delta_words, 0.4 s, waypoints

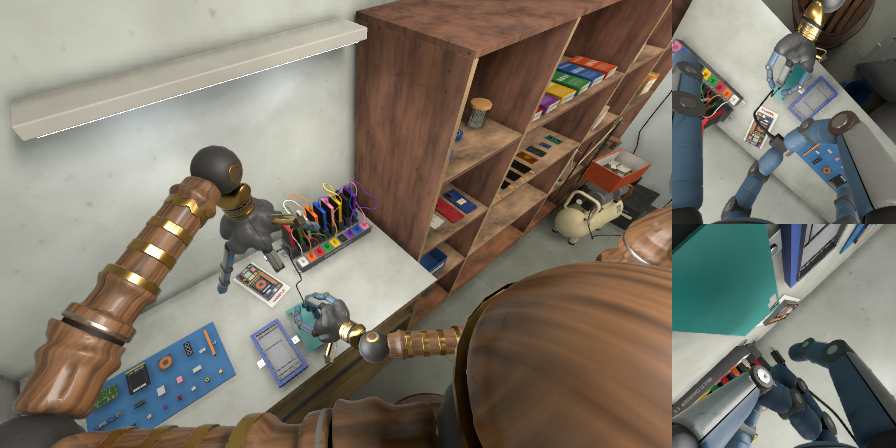R -128 923 492, -73 31 61, -24 -95 20, 0, tips 0 33 116, 22 0 179, 0 -8 151, -22 0 179. L -171 601 445, 13 99 9, 58 0 -82, 10, tips 0 14 161, 129 0 171, 0 -16 161, -128 0 172. Base. Camera 1020, -2 74 67, 100 3 0

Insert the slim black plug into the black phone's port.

R right 2 near 2 cw 1t500502505i500500500m500487488r500500500 L right 0 close 10t500487490i500500500m500521484r499500500 B500500500
